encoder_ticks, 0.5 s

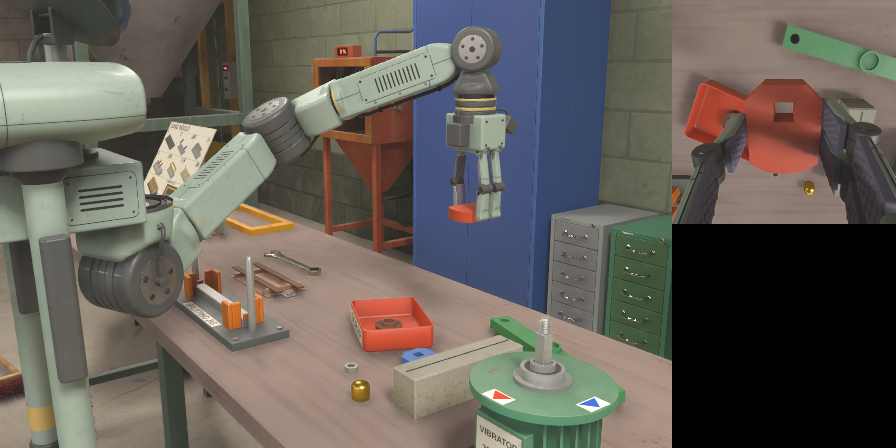R joints -25 118 77 74 66 109 -55, 742 -156 236, 0 1 -100, 0 -100 -1, 54. Torso joints 619. Base. Camera -36 -959 469, 52 82 -23, 84 -54 -2
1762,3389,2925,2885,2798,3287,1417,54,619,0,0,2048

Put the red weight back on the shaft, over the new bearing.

1865,3408,2916,2951,2753,3267,1240,44,619,0,0,2048
